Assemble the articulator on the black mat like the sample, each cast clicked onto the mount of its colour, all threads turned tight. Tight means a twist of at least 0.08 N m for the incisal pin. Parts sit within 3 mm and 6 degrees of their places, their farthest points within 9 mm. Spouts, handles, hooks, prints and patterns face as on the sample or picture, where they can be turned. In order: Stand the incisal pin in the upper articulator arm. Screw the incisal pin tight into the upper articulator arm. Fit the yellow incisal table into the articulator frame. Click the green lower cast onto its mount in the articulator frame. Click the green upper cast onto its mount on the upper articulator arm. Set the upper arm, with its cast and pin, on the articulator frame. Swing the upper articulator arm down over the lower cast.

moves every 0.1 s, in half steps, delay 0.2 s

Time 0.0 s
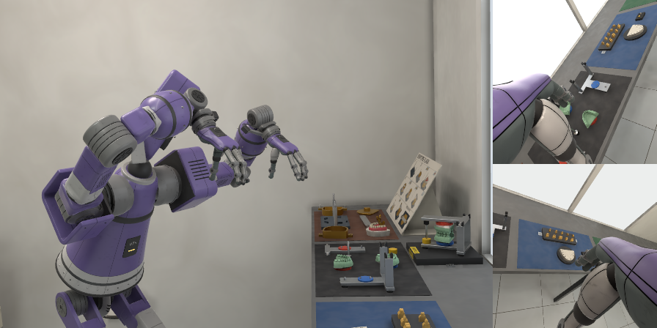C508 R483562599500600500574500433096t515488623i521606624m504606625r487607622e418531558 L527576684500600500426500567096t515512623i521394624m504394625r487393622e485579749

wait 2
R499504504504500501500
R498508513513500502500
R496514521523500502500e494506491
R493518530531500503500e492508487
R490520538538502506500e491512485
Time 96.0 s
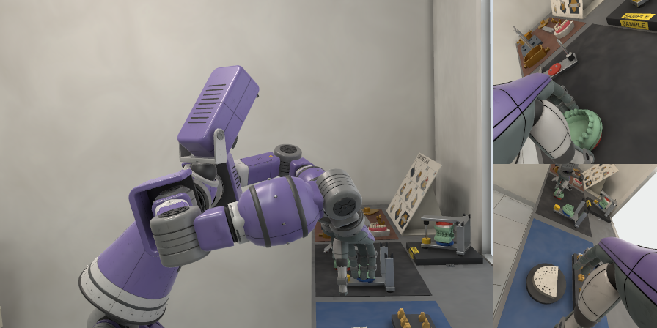C508 R543603507500600500548500588085t515497625i521597625m504597625r487597621e463570486 L566642662500600499468499405060t515491624i521418625m504414625r488420622e530566701

Lt503460490i499525495m500515498r500502500
Lt503460490i499526495r500503500
hold
L500496502
L501488504
L503472516500502500500
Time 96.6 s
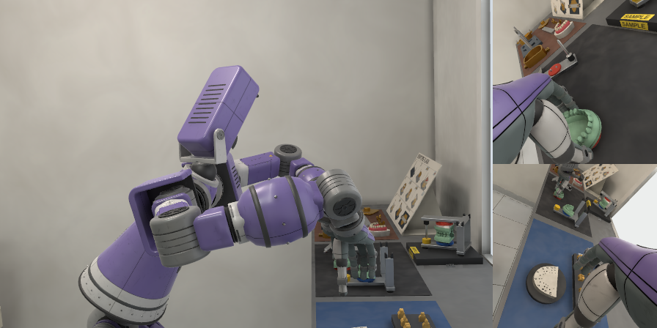C508 R543603507500600500548500588085t515497625i521597625m504597625r487597621e463570486 L566642662500600499467500405057t515489625i521419625m504415625r488423622e530566701

L508462533
L515460560500506500500e460490550
L521466584500508500500
L527476605500508500500
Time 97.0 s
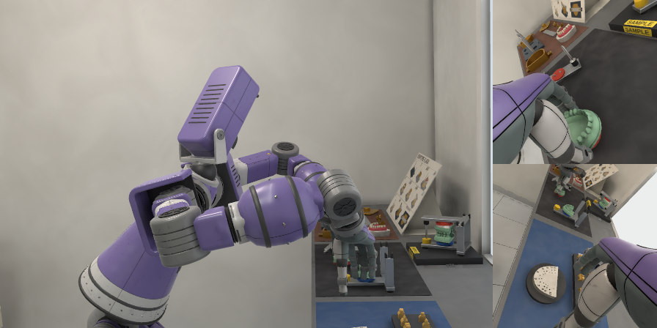C508 R543603507500600500548500588085t515497625i521597625m504597625r487597621e463570486 L568636669500600500466500406057t515489625i520419625m504415625r488423622e526563707

L531488618500508500500
L532498626500510500500
L532504622500510498500
L526508601502508498500
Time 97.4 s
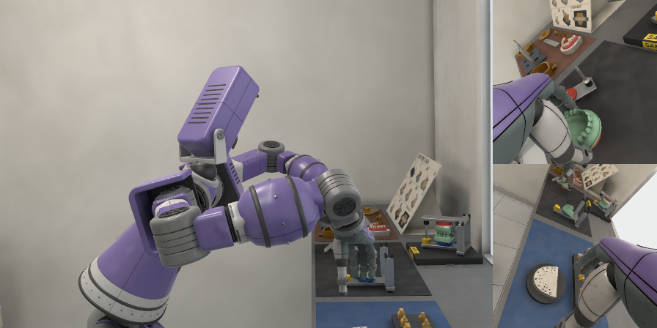C508 R543603507500600500548500588085t515497625i521597625m504597625r487597621e463570486 L573632689500600499461499408057t515489625i520419625m504415625r488423622e512564720

L520510578502506500500
L513510549
L507510527500502498500
L504508510e495510505
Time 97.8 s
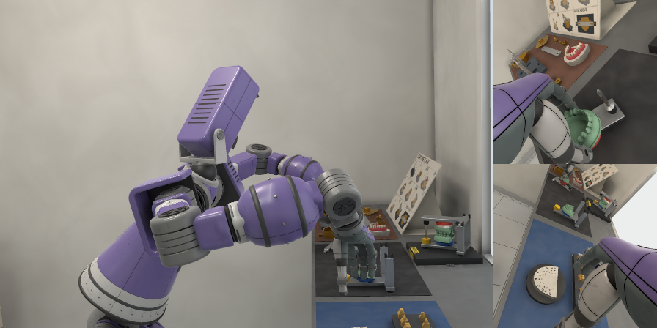C508 R543603507500600500548500588085t515497625i521597625m504597625r487597621e463570486 L578634708500600499456499410057t515489625i520419625m504415625r488423622e505566726

Le498510502
hold
hold
hold
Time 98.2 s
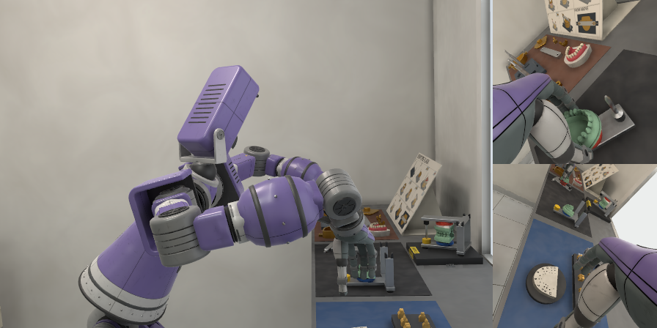C508 R543603507500600500548500588085t515497625i521597625m504597625r487597621e463570486 L579636710501600499455499411057t515489625i520419625m504415625r488423622e504568726

L502500500500502502500
L502504500501504504500
L502508500501502504500
L500510500
L500512500
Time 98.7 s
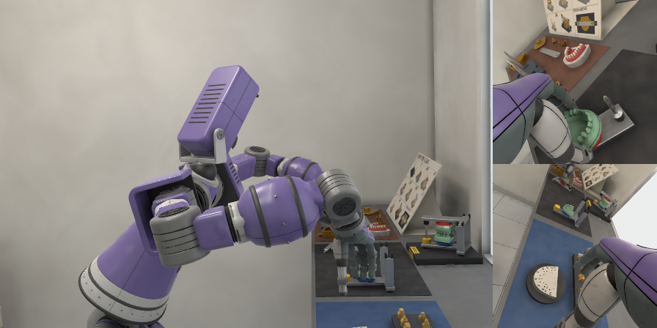C508 R543603507500600500548500588085t515497625i521597625m504597625r487597621e463570486 L579636710499600500454499411057t515489625i520419625m504415625r488423622e505568726

L500512500
L500512500
L500514500
L500518500
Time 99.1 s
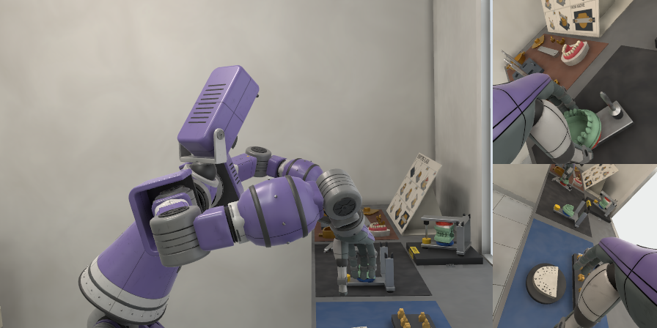C508 R543603507500600500548500588085t515497625i521597625m504597625r487597621e463570486 L579638710499600500454499411057t515489624i520419625m504414625r488423622e506568725

L500520500
L498524500
L498528500
L498534500
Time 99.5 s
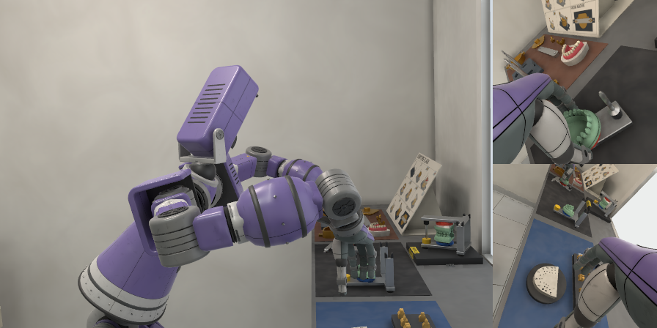C508 R543603507500600500548500588085t515497625i521597625m504597625r487597621e463570486 L579639710500600500454500411057t514489624i520419625m503414625r487423622e506568725

L502502502500500500500
L500502502498500502500
hold
Lt504459489i500524495
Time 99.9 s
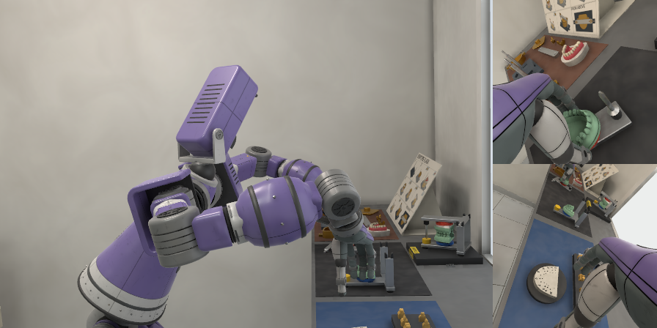C508 R543604507500600500548500588085t515497625i521597625m504597625r487597621e463570486 L580639710500600500454500411057t514489624i520420625m503415625r487423622e506568725

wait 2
Lt504456487i499526494m501515497
L498508500498500502500t505452484i499529493m501517496
L498512500t505451484
L498518500r500501500
L498522500
L496526501
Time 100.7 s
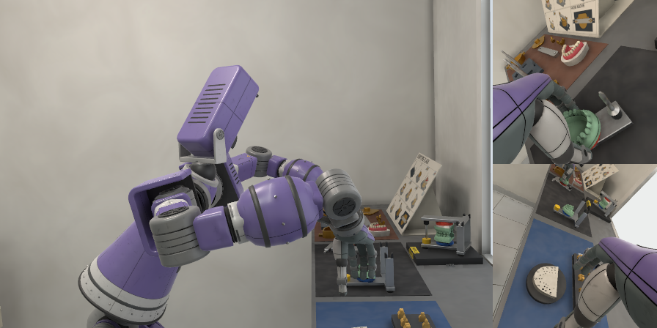C508 R543603507500600500548500588085t515497625i521597625m504597625r487597621e463570486 L580639710499600500454500411057t514489624i520420625m504415625r487423622e506568725

L496532501
L496536501
L496540501
L496546503
L496550503
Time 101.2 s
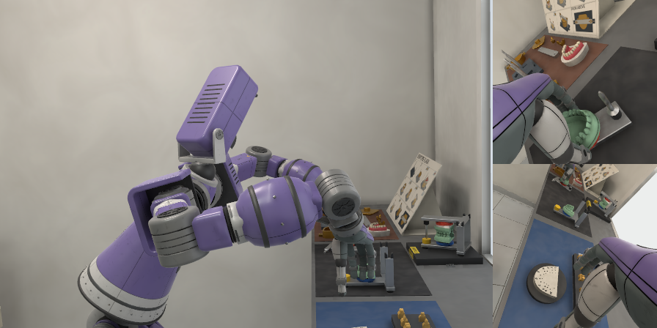C508 R543603507500600500548500588085t515497625i521597625m504597625r487597621e463570486 L580639710500600500454500411057t513488624i520419625m504414625r487423622e507568725

hold
L505504503500500500500t507453485
Lt506458488i500525495m501515498
hold
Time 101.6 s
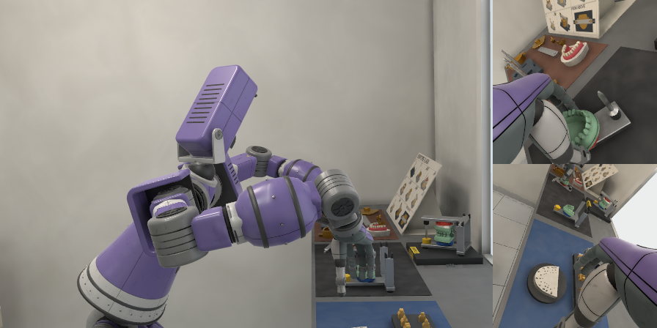C508 R542603507500600500548500588085t515497625i521597625m504597625r487597621e463570486 L580639710501600500455500411057t512489624i520420625m504415625r487423622e507568725

hold
Lt506456487i500526494m500516497
Lt506455487i500527494
Lt505460490i499523495m500514498
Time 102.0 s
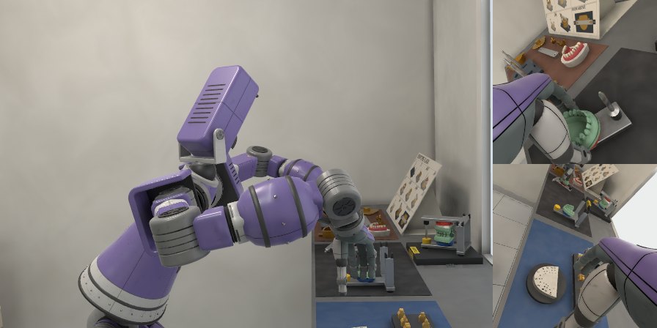C508 R543603507500600500548500588085t515497625i521597625m504597625r487597621e463570486 L580639711501600500455501411057t513489624i521420625m504415625r487423622e507568725

L502504500t502483498i499510499m500506499
L502500500t500501500i499500500m501500500r500499500
Lt500501500i500499500m500499500
Lt500501500i500498500m500498500r500497500
Lt500501500i500498500m500497500r500497500
Lt501503500i500496500m500495500r500493500
L500502500t502509499i500489500m500490500r501487500
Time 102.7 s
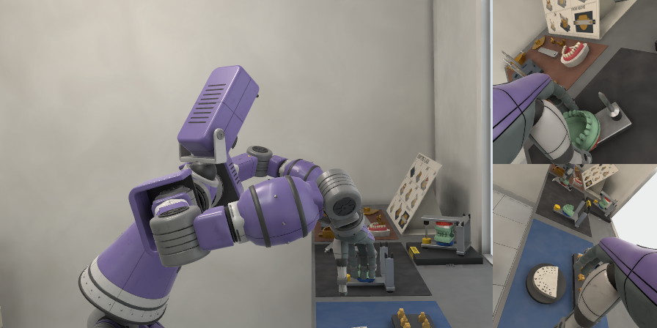C508 R543603507500600500548500588085t515497625i521597625m504597625r487597621e463570486 L580639710501600500455501411063t512492624i521417625m504412625r487422622e507568725

L498506500498500502500t502510500i500488500m500489500r501484500
L498508500t501506500i500493500m500493500r501484499
L498508502t501502501m500499500r500494499
L498504502t501499500m500503500r500500499
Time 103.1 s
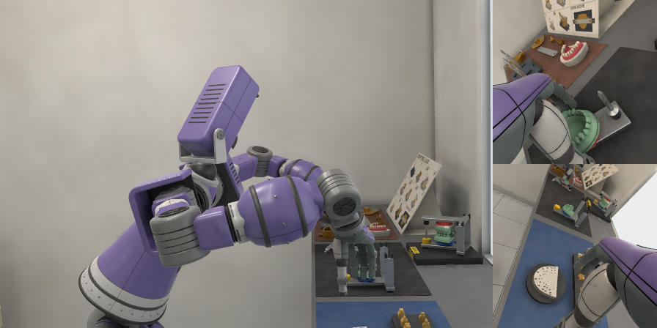C508 R543603507500600500548500588085t515497625i521597625m504597625r487597621e463570486 L580640710500600500455499411083t514502624i521406625m504401625r488403621e507568725

Lm500504500r500503500
Lt500499500m500504500
Lm500502500
Lt500497500i500502500m500502500r500503501
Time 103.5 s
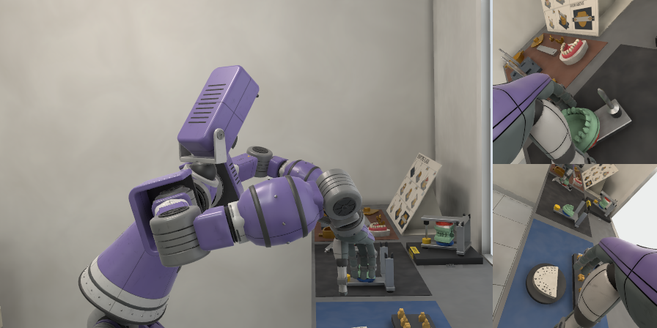C508 R543603507500600500548500588085t515497625i521597625m504597625r487597621e463570486 L580640711500600500455500411080t515501624i521406625m504406625r488405621e507568725

Lt500494500i500505500m500505500r500506500
Lm500505500
Lt500494500i500505500m500505500r500505500
Lt500494500i500505500m500505500r500506500
Lt500495500i500505500m500505500
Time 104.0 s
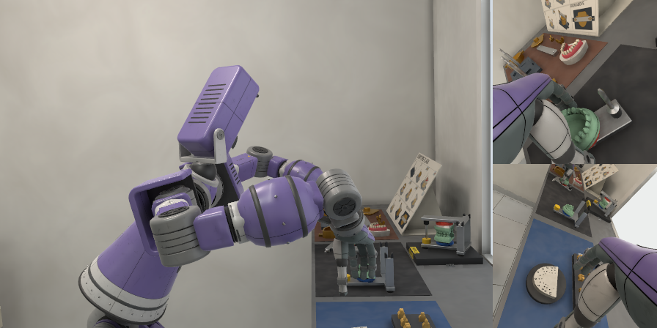C508 R543603507500600500548500588085t515497625i521597625m504597625r487597621e463570486 L580640711500600500455500411067t515494624i521412625m504411625r488412621e506568725

Lt500499500i500505500m500501500r500505500
Li500505500r500505500
Li500505500r500505500
Lt500488500i500505500m500504500r500502500
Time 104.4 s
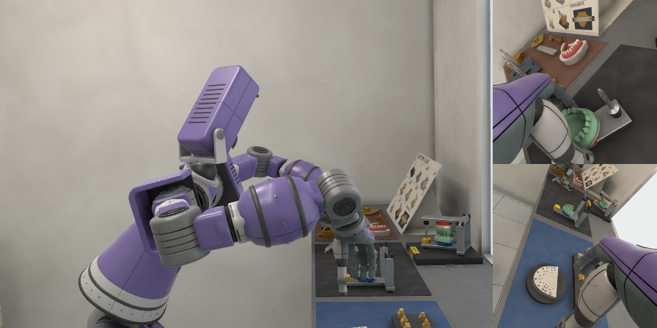C508 R543603507500600500548500588085t515497625i521597625m504597625r487597621e463570486 L580640711500600500455500411064t515493624i521417625m504412625r488418621e506568725

Lt501474497i500512499m500508499
Lt502462492i500519497m500512498
Li500520497
Lt502463492i499522497m500514498r500502500
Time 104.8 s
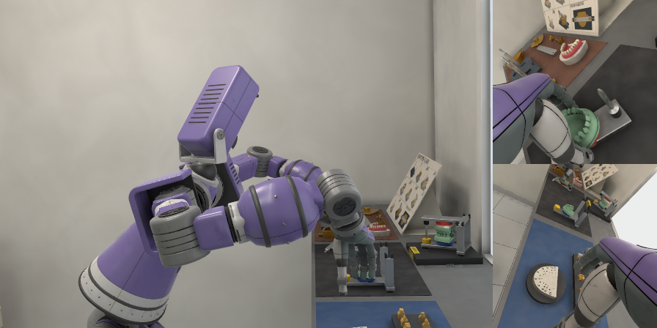C508 R543603507500600500548500588085t515497625i521597625m504597625r487597621e463570486 L580640710500600500455499411059t516489624i521418625m504413625r488420621e507568725

Li499522496
hold
Lm500514498
Rt500501500i500499500m500499500r500498500
R501500508504506501500t500507500i500493500m500493500r500492500 L500496500
R505500517508512501500i500496500m500498500r500494500 L500490500
R510502533515522503500t500513501i499493501m500496500r500495500 L500478500
R513502549523534506500t500501500i500498500m500497500r500497500 L500466498
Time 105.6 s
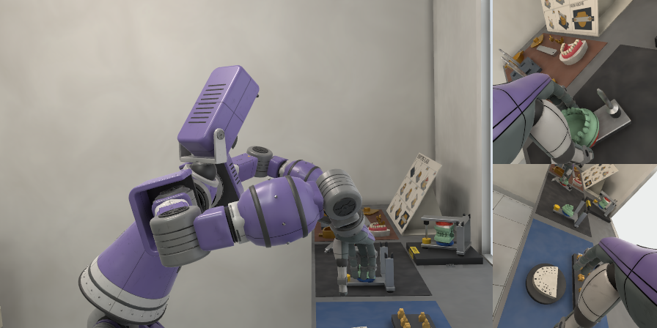C508 R543603508499600502550499587078t515500625i521593626m504593625r487593621e463570486 L580640711499600500455499411059t516489625i521418625m504413625r488421621e506568725

R518502566530546511500t500503500i500496500m500495500r500496500 L498456490494500499500
R520502578535554514500t500500499m500495500 L496448478486498498500
R520504582536554518500t500500499i500501500m500499500 L492448457473494499500
R522504581536554522500t501516499i500491500m500494499 L489454435463492496500
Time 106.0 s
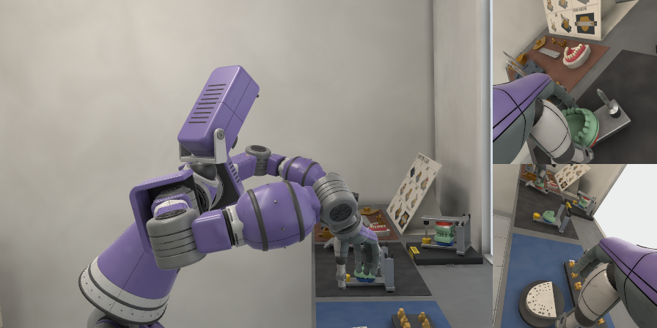C508 R547604520496598519571489570068t515506625i521588626m504589625r487588621e461572485 L580633709500600497455497411059t516489625i521418625m504413625r488421621e504566726

R523504583537554526500t500501500i500501500m500499500 L483460416451490496500
R523504585538554530500t500498500i500499500m500499500 L481466402440488496500
R521504586536552532500e525494502 L480468396435486497500t501463491m501514498
R523506585535550537500e536488506 L479470392433486498500e483514509
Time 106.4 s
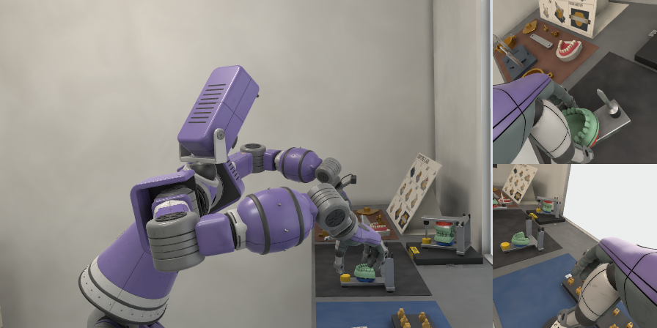C508 R551604540493588548595491531060t515511624i521586626m504586625r487587621e462572486 L577624692504593464461468414059t516489625i521418625m504413625r488421621e501565728

R523506585534546541500 L479472390433488500500
R523506585534544545500 L479474390433490502500
R523504583535540547500 L481472392433492502500
R521506586535540549500 L480474388432492504500
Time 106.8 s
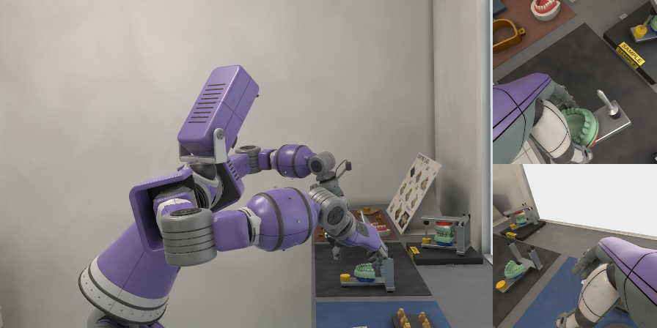C508 R556605558490571570599515499064t515507624i521586626m504586625r487587621e471570487 L573617668509568427467433434059t514489624i521418625m505413625r488421621e498567730

R523508585533536551500e568484527 L480476388432492504500
R523508587532532555500e575482532 L480476388432494504500
R523506587532528557500e578488537 L482478398438496503500
R521506586530524558500e574494540 L484482411448498503500
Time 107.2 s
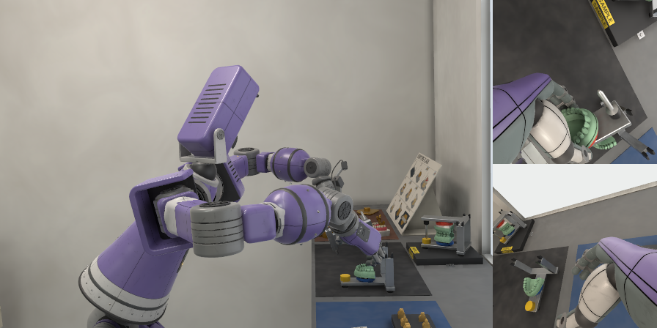C508 R560605574488551585587547484064t515507624i521586626m504586625r487587621e486567493 L569612647512533406471411465059t514489624i521418625m505412625r488421621e497569730

R521508584530520558500 L488486433460498503500
R523508585531518560500 L492490453472498503500t504464492m500515498
R520508582530512556500 L496494476484500501500
R518506570524508546500 L499498492
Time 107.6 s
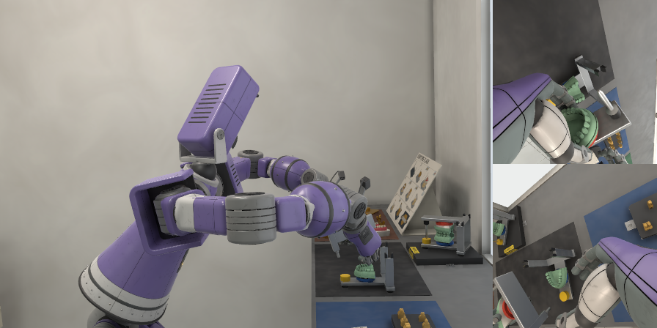C508 R565606595486522597553584488064t515507624i521586626m504586625r487587621e501568502 L566607630513499401474403497059t514488624i521418625m505412625r488421621e500571729

R513504552519504537500
R508502535513502526500
R503500518506502513500
hold
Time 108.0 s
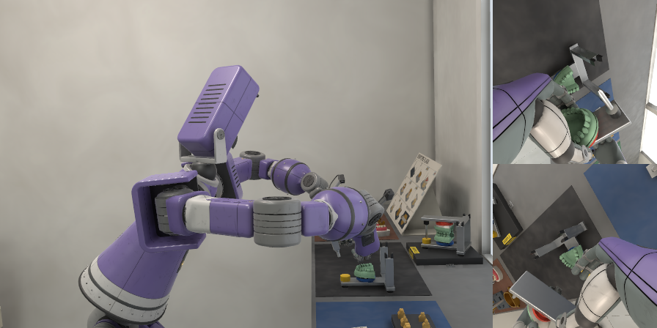C508 R568606606486505599529596499064t515507624i521586626m504586625r487587621e510573510 L566606629513497401474403500059t515489624i521418625m504412625r488421621e501571728

hold
hold
R499502504502500498500
R498502511
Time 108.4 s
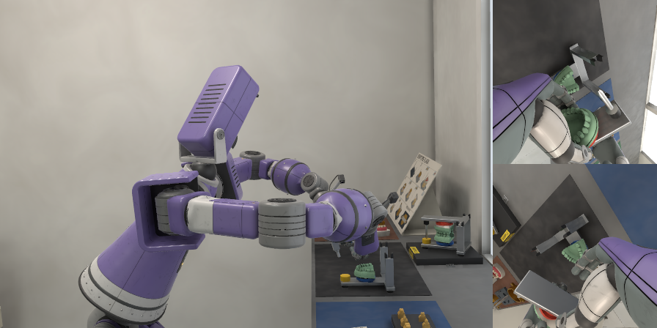C508 R568606607487503599525597500064t515507624i521586626m504586625r487587621e511573510 L566606629513497401474403500059t515489624i521418625m504412625r488421621e501571728

R496504521504500497500
R495504529e508498509
R494504536504498497500e515496518 Lt504464491i498522496
R493502540
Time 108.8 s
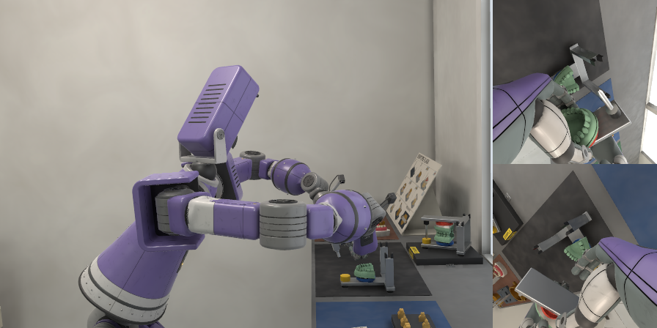C508 R568607611487501599527596502064t515507624i521586626m504586625r487587621e512574512 L566606629513497401474403500059t515489624i521418625m504412625r488421621e501571728

R494502536
R495500527
R497500517
R498500511
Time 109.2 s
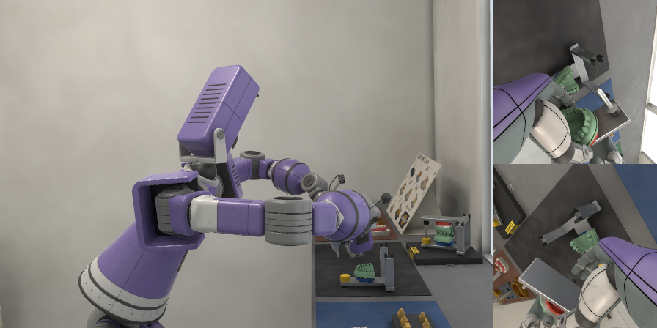C508 R566607618486501599528596503064t515507624i521586626m504586625r487587621e514573515 L566606629513497401474403500059t516488624i520417625m504412625r487421621e501571728

hold
hold
hold
R500498500500502500500
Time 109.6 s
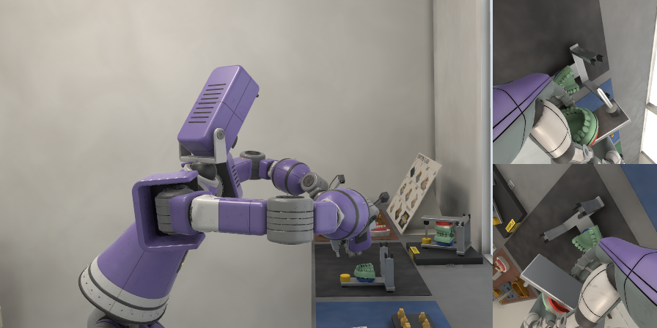C508 R566607619486501599528596503064t515507624i521586626m504586625r487587621e515573516 L566606629513497401474403500059t516488624i520417625m504412625r487421621e501571728

R500498500498504502500
R500498500499504504500
R500500500499504504500 Lt501465492i500524497r501501500
hold
hold
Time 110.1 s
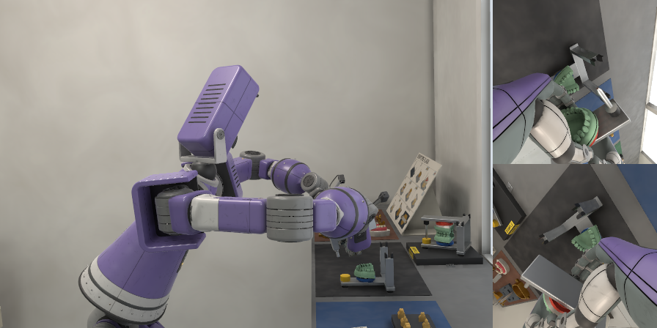C508 R566607619489501599526597502064t515507624i521586626m504586625r487587621e515571516 L566606629513497401474403500059t516488624i520417625m504412625r487421621e501571728

hold
hold
Rt500505500i500497499m500495500r500495500
hold
Rt500505500i500496500m500495500r500495500
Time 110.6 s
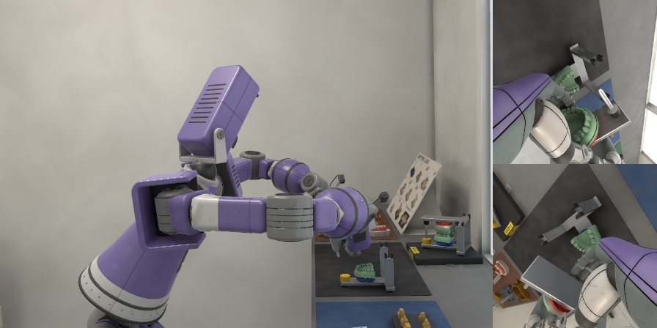C508 R566607619489501599526597502063t515508624i521586626m504586625r487586621e515571516 L566606629513497401474403500059t516488624i521417626m504412625r488421622e501571728

Rt500505500i500495500m500495500r500495500
Ri500494500m500495500r500495500
Rt500504500i500495500m500495500r500495500
Rt500504500i500495500m500495500r500495500
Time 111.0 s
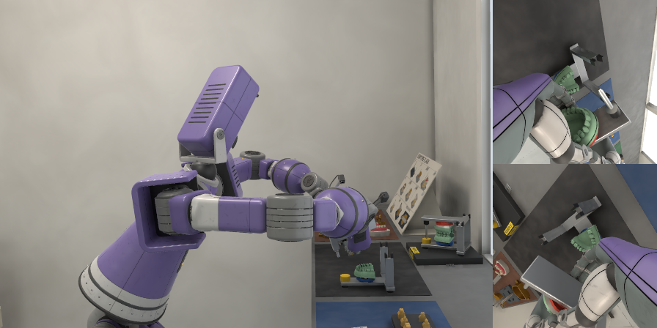C508 R566607619489501599526597502050t515514624i521580625m504579625r487579622e515571516 L566606629513497401474403500059t516488624i521417626m504412625r488421622e501571728

Ri500495500m500495500r500495500
Rt499504500i500495500m500495500r500495500
Rt499504500i500495500m500501500r500495500
Rt500508499m500498499r500499500
Rt502524494i500489497m500493497r500497499
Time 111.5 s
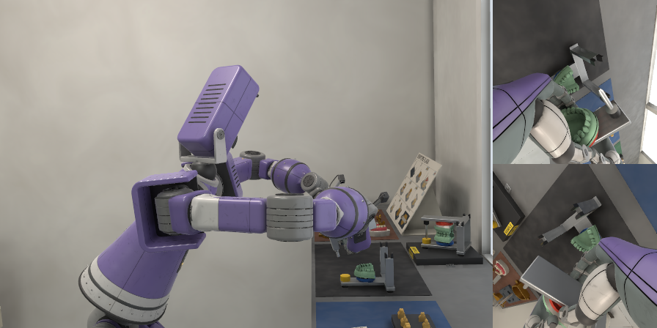C508 R566607619489501599526597502041t515517625i521574625m504574626r487573622e515571516 L566606629513497401474403500059t516488624i521417626m504412625r488421622e501571728

Rt504538487i499480494m500488496r501494499
Rt504540485i499477493m500487496r501493498
R500498500t504540485i499476493m500486496
hold
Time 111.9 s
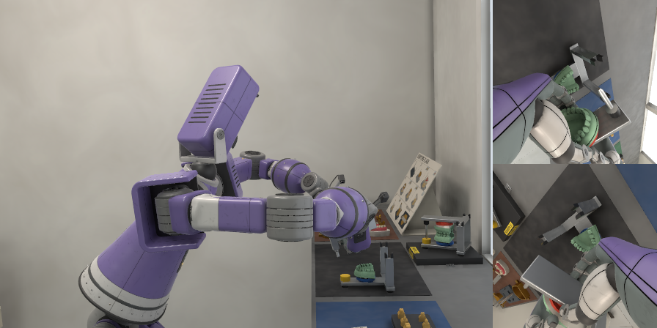C508 R566607619489501599526597502038t516521624i521573625m504574625r487573622e515571516 L566606629513497401474403500059t516488624i521417626m504412625r488421622e501571728

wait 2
L500500500t500482498i499512499m500508499
Lt499500500i500501500m500501500r500500501
Lt500501500i500499500m500499500r500499500
Lt500501500i500498500m500498500r500498500
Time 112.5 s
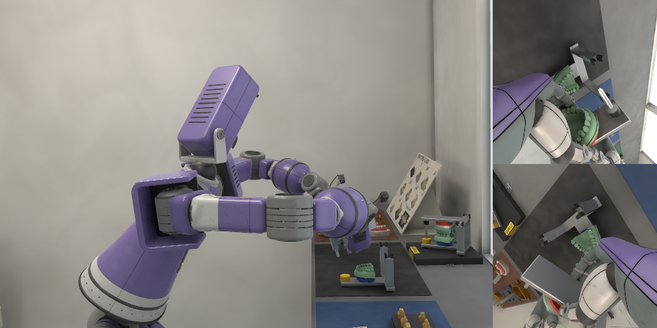C508 R566607619489501599526597502037t516521624i521573625m504573625r488573621e515571516 L566606629513497401474403500060t516489625i520417626m504412625r488421622e501571728

Lt500501500i500498500m500498500r500497499
Lt500502500i500498500m500497500r500496500
L499500506t499510500i500492500m500492500r500487500
L496502513t499514500i500486500m500488500r501484500
